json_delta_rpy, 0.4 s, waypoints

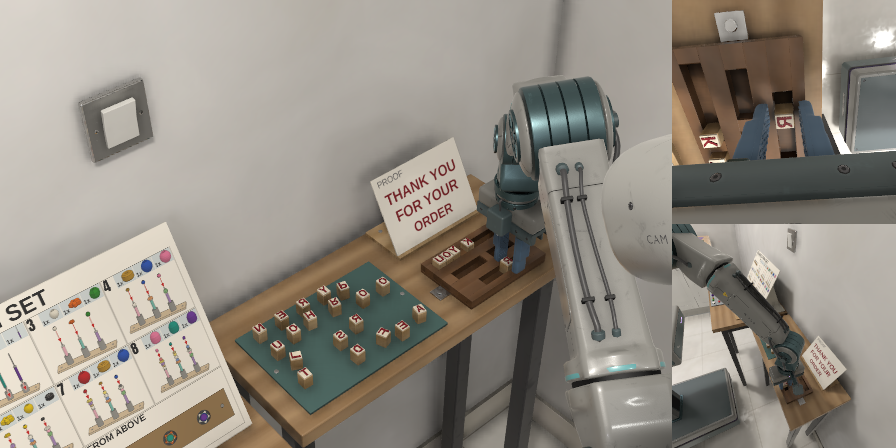R 533 -381 26, -1 0 -100, -100 2 1, 27. Base. Camera -171 533 1056, 59 -48 -64, -65 -76 -3

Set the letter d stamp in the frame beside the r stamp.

{"arm": {"position": {"x": -0.2, "y": 4.3, "z": 17.8}}}
